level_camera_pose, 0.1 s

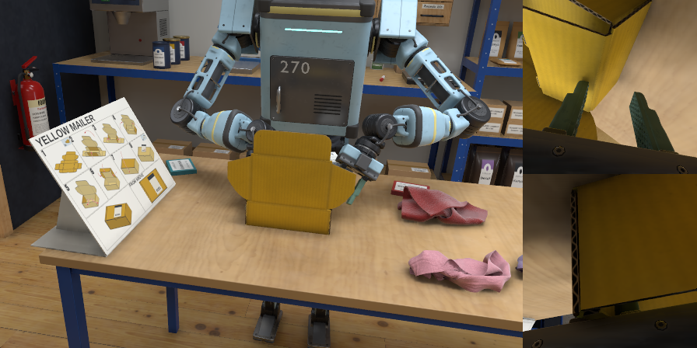R -8 545 1098, -11 80 -59, 98 0 -19, 9. L 225 488 1071, -47 78 -41, 88 45 -15, 46. Base. Camera 571, 1 38 93, 100 -3 0
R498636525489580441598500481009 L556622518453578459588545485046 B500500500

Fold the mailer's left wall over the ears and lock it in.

R498638524489579440598499482002 L550623518459577451591539484053
